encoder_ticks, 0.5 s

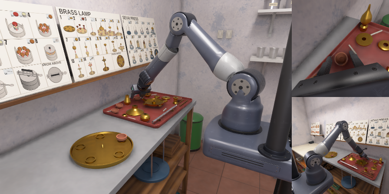R joints 10 57 80 -88 18 -73, 680 -180 33, 58 -42 -70, -59 -81 0, 58. Torso joints 479. Base. Camera 1 829 427, 49 -81 -31, -85 -52 0
2163,2700,2954,1047,2253,1217,58,479,0,0,2048

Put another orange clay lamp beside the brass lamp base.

2163,2706,2952,1030,2254,1235,36,479,0,0,2048
